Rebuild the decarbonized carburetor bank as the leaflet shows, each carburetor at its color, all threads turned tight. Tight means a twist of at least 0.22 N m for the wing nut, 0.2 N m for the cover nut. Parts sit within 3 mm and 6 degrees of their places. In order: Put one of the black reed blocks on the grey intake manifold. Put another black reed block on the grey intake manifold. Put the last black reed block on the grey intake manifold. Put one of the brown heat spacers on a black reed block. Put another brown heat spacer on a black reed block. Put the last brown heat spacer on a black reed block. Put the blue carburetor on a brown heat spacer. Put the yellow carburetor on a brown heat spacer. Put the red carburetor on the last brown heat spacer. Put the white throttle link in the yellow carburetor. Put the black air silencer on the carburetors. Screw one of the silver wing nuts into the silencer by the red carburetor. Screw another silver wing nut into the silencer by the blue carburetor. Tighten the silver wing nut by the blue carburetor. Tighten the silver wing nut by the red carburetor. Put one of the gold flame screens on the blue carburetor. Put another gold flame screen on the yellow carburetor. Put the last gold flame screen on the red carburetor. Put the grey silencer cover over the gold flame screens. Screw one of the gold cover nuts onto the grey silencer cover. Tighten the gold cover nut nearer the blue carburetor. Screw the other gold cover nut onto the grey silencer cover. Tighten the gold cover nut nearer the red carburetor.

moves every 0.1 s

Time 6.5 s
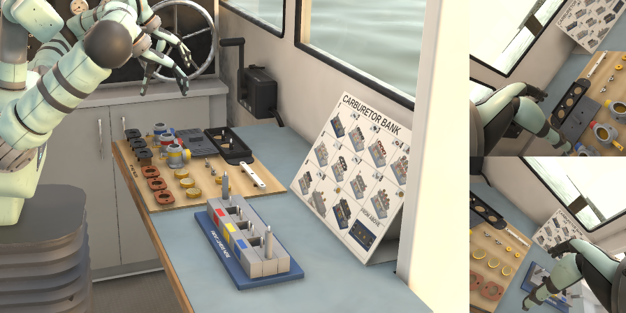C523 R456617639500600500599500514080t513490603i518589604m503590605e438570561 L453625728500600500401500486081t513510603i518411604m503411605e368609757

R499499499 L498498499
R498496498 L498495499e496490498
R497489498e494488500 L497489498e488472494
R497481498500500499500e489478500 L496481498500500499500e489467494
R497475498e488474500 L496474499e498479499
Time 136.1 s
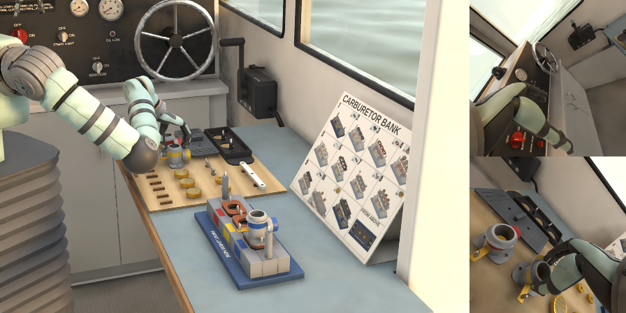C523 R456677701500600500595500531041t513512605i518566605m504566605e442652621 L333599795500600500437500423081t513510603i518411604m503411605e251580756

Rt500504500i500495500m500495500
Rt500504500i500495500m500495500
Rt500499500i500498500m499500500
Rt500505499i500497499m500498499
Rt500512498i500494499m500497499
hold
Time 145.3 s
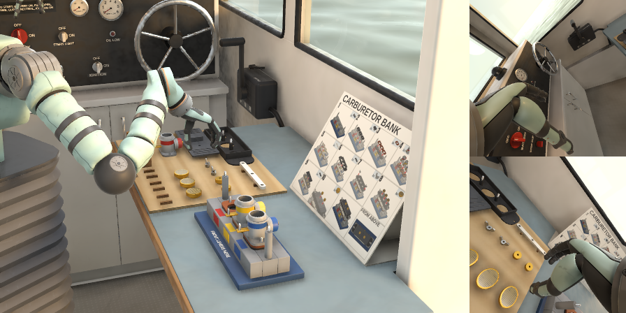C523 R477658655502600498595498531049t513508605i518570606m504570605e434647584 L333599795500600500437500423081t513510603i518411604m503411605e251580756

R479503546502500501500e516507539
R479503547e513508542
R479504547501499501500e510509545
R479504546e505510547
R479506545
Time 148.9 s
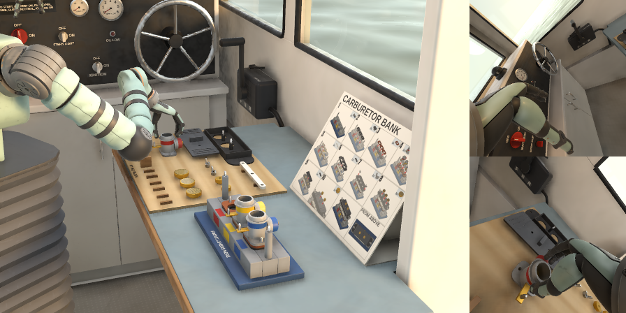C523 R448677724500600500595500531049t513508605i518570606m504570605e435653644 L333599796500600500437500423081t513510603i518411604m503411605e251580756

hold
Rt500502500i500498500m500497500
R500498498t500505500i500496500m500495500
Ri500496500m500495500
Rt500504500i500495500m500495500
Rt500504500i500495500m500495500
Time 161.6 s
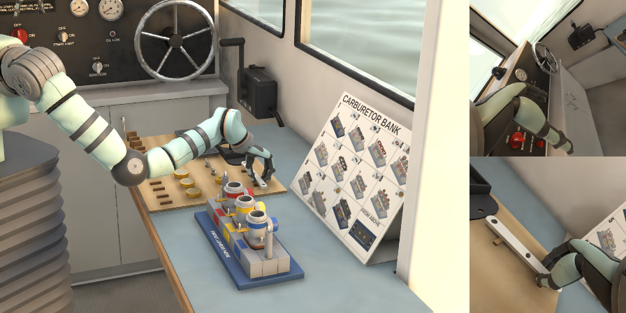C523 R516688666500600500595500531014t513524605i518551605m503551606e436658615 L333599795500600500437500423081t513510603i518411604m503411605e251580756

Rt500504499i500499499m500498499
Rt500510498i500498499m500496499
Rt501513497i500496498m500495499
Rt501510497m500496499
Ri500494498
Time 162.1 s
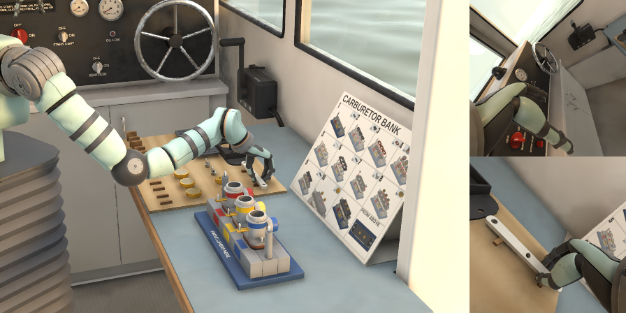C523 R516688666500600500595500531012t513526604i518550605m503551605e436658615 L333599795500600500437500423081t513510603i518411604m503411605e251580756

hold
Ri499494498
hold
hold
hold
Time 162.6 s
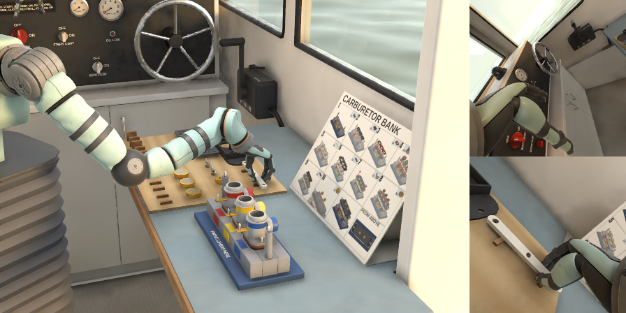C523 R516688666500600500595500531012t513526604i517551605m503551605e436658615 L333599795500600500437500423081t513510603i518411604m503411605e251580756

hold
hold
R499492495
R497483489
R495478477
R494476465
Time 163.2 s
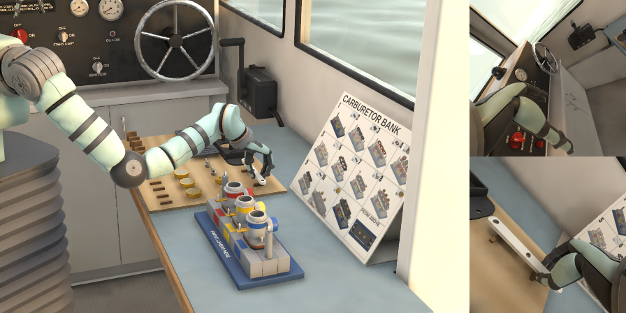C523 R515682661500600500595500531012t513526604i517550605m503550605e435658611 L333599795500600500437500423081t513510603i518411604m503411605e251580756

R493475458
R492474456
R492473455
R492473455
R491473454
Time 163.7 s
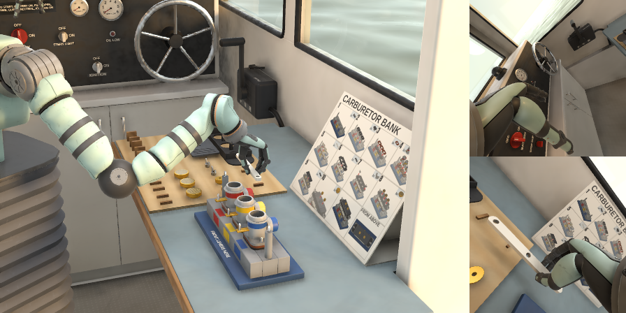C523 R511669637500600500595499531012t513526604i517550605m503550605e432656595 L333599795500600500437500423081t513510603i518411604m503411605e251580756

R491473454
R491476453
R491479452e490492475
R491484450t499508498m501496498e488493477
R491488450e486494477
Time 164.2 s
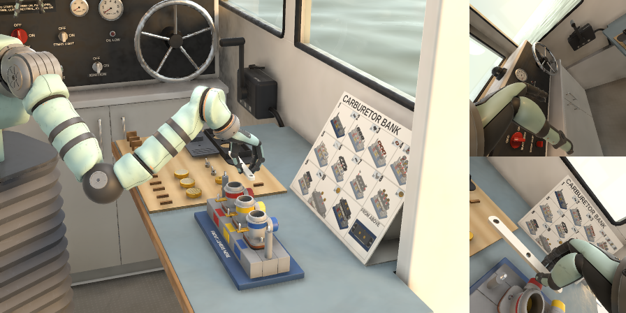C523 R506657611500600500595500531012t513526604i517550605m503550605e426651580 L333599795500600500437500423081t513510603i518411604m503411605e251580756

R491491449e485495478
R491494449e484495480
R490499450e484497484
R491504452e484500488
R492508459e486502492
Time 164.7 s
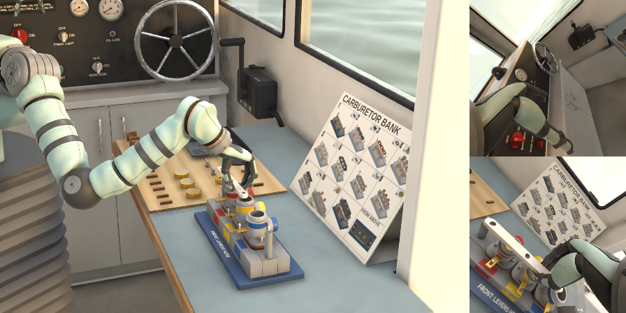C523 R501656584500600500595500531012t513526604i517550605m504550605e417650570 L333599795500600500437500423081t513510603i518411604m503411605e251580756

R493512468
R496514481
R498514491
R499508497
Rt501509498
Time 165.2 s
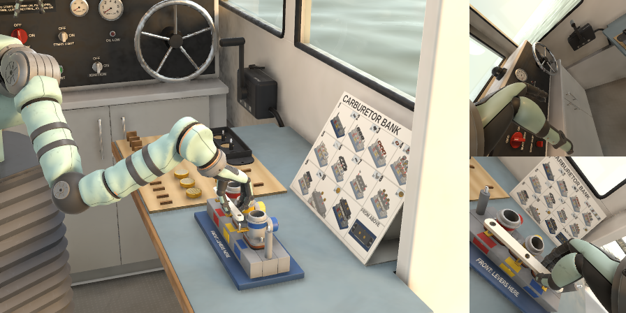C523 R499663574500600500595500531012t513526604i517550605m504550605e413652570 L333599795500600500437500423081t513510603i518411604m503411605e251580756

hold
hold
hold
hold
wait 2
R500500500503499501500
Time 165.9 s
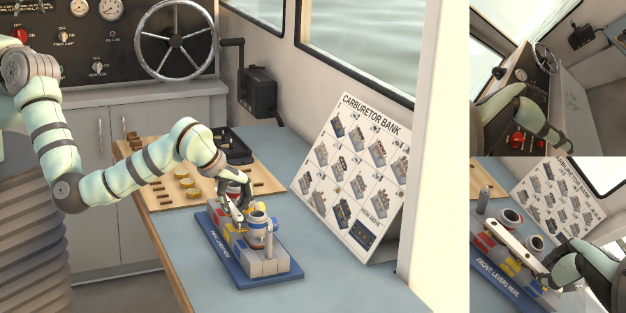C523 R499663574500600500595500531012t513526604i517550605m504550605e413652570 L333599795500600500437500423081t513510603i518411604m503411605e251580756

R501501500506498502500
R501503500
R500505500500500500500
R499505500
R498506500
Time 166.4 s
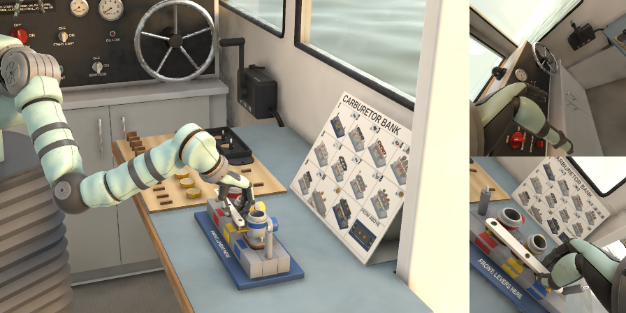C523 R499666574498600504595500532012t513526604i517550605m504550605e413652570 L333599795500600500437500423081t513510603i518411604m503411605e251580756

R499507500
R500506500
hold
R499500499
hold
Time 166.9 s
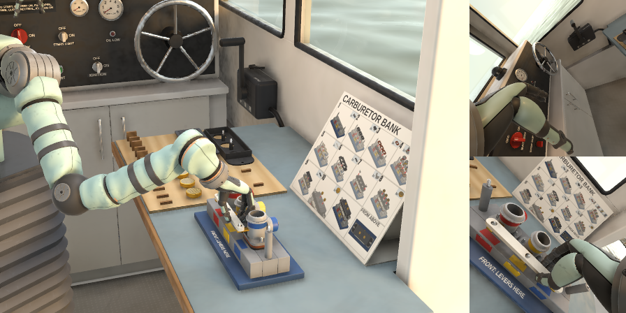C523 R499669574498600504595500532012t513526604i517550605m504550605e412654571 L333599795500600500437500423081t513510603i518411604m503411605e251580756

R499498500
Rt500507498i500496499m500497499
Rt500502500i500499500m500499500
Rt500499500i500501500m500501500
Rt500499500i500501500m500501500
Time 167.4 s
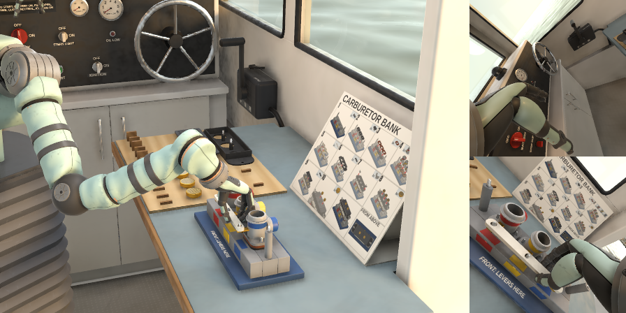C523 R499669574498600504595500532014t513524605i517551605m504551605e412654571 L333599795500600500437500423081t513510603i518411604m503411605e251580756

Rt500498500i500502500m500502500
Rt500498500i500503500m500503500
Rt500495500i500506500m500507500
Rt500496500i500506500
hold
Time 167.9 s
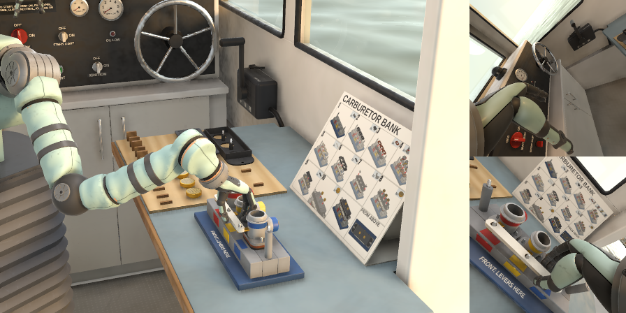C523 R499669574498600504595500532025t513520605i517557605m504557605e412654571 L333599795500600500437500423081t513510603i518411604m503411605e251580756

Rm500503500
Ri500501500m499502500
Rm499502500
R499497499
R499489499e503498499
R500479500m500501500
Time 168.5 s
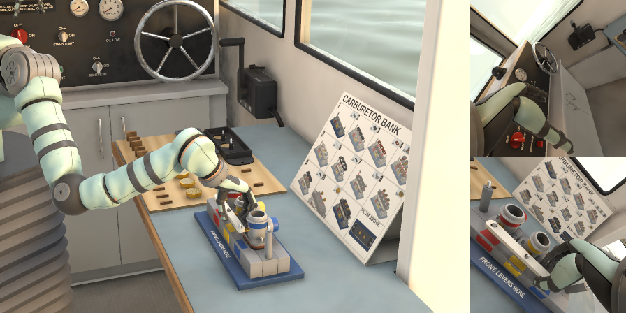C523 R499667574498600504595500532028t513519605i517559605m503560605e413653571 L333599795500600500437500423081t513510603i518411604m503411605e251580756

R500473500m501500500
R499473500m500499500
R499483500m500499500
hold
R499498499
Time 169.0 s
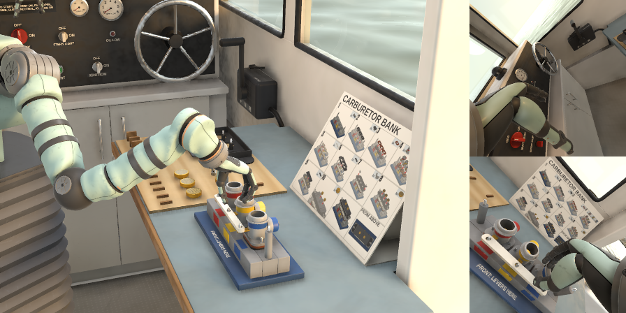C523 R499658574498600504595500532027t513519605i517559605m503559605e415648567 L333599795500600500437500423081t513510603i518411604m503411605e251580756

hold
Ri500501500
Rt500495501i500509500m500503500
Rt499478500i501526498m500517500
Rt499463494i500536493m500532496
Rt499461488i500539486m500543488
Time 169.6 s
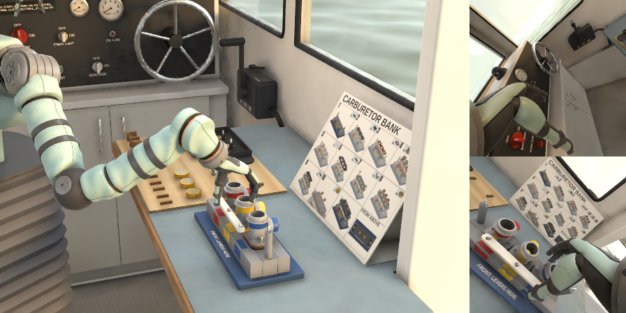C523 R499658574498600504595500532080t512493604i518589602m503582604e415648567 L333599795500600500437500423081t513510603i518411604m503411605e251580756

Rt500469484
Rt500483488i500515490
Rt501493494m500509494
Rt501497497
R499498502t501502501i500497502m500497502
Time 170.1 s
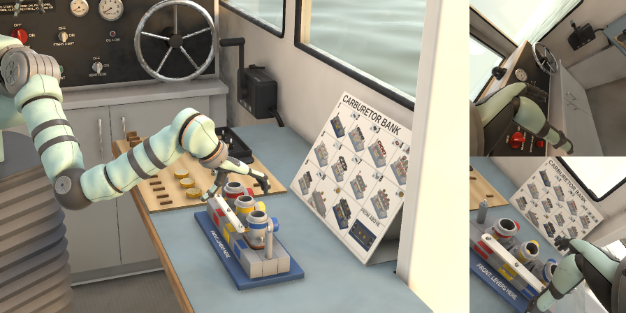C523 R499658574498600504595500532080t513469590i518609590m503610592e415648567 L333599795500600500437500423081t513510603i518411604m503411605e251580756

R499498512t500508506i500491507m500490508
R499497523t500511509i500489509m500488509
R498496535t500510507i500489508m500488508e503507509
R497496545500500499500m500495503e505508512
R497496550t500504502i500494503m500496502e507505511
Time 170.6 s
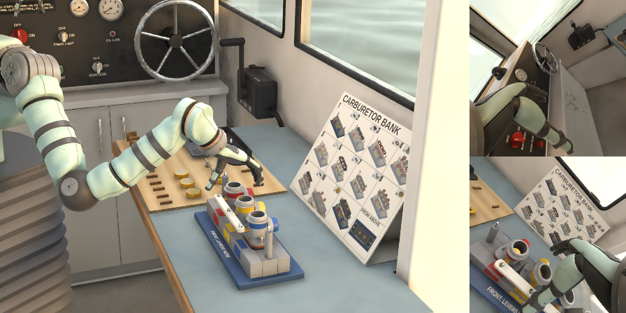C523 R498657592499600504595500532080t513481599i518596600m503595602e416651570 L333599795500600500437500423081t513510603i518411604m503411605e251580756

R497496551500500500500t500504502i500497502m500498501e510503511
R497496551t500499500i500498501e513502513
R497496551t500500499i500495502m500497501e515501514
R498496551t500498499i500499500m500500501e517501516
R497498551500500500500t500501500m500501500e518501519
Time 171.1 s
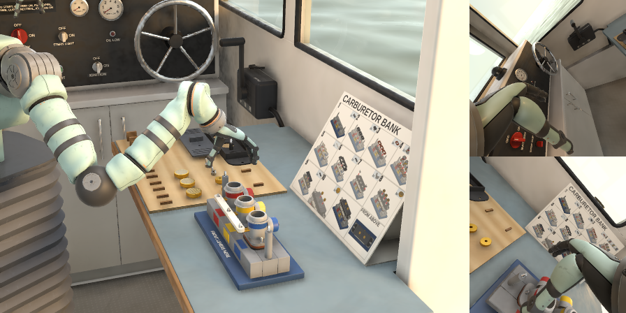C523 R498656621499600503595500532080t513482599i518591602m503593603e424652578 L333599795500600500437500423081t513510603i518411604m503411605e251580756

R497501550t500505502i500499500m500499500e517502522
R497503550t500501501i500503499m500500499e516504525
R497505550t500503501i500501500m500499500e515505527
R497506550t500506502i500497501m500498501e514505530
R497507550500500499500t500501501i500501500m500501500e512504532
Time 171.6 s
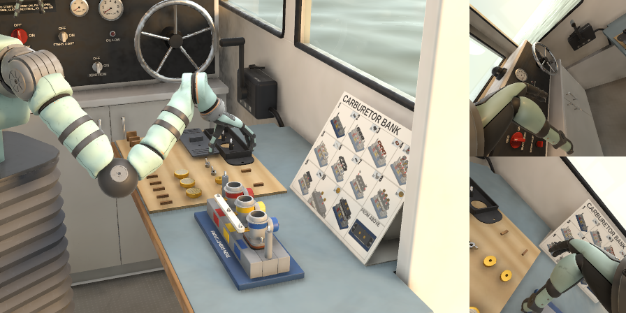C523 R497659650499600502595500531080t513488602i518591602m503592604e433654592 L333599795500600500437500423081t513510603i518411604m503411605e251580756

R497507550t500503501i500499500m501500500e511504534
R497507549t500497499i500502500m500502500e510503536
R497507549m500501500e508502538
R497507550500500500500
R497508550
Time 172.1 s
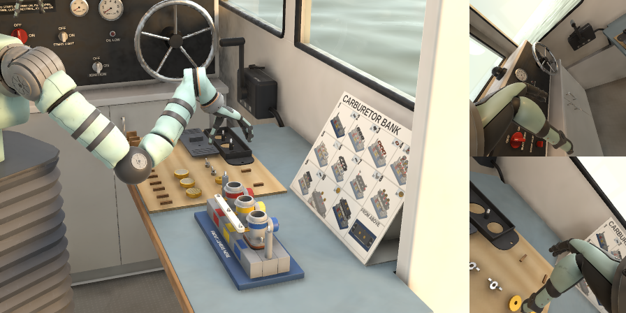C523 R496664678499600501595500531080t513486601i518594602m504594603e438655612 L333599795500600500437500423081t513510603i518411604m503411605e251580756

R497509549
R497509549
R497510549
R497510548
R497510548500500499500
